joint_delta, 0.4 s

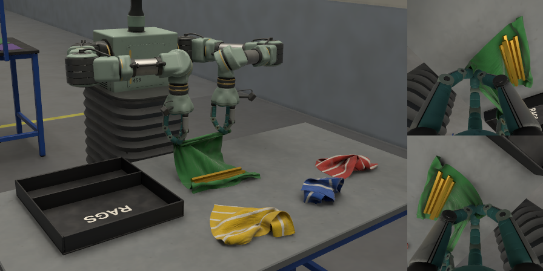R joints 97 28 -91 107 -120 109 44, 467 -95 126, 2 1 -100, -100 0 -2, 1, tips 0 -6 147, 7 6 146, -9 5 146. L joints 96 28 -89 107 -122 112 43, 465 91 125, 1 0 -100, 100 0 1, 0, tips 0 5 147, 8 -7 147, -5 -3 145. Torso joints 345. Base. Camera 1646 -884 655, -75 57 -34, 59 81 4

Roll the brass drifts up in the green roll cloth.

R469514497593455484586531t500526482i470481473m531483474 L465514499590453486581533t500473481i469520473m527516477 B500500500
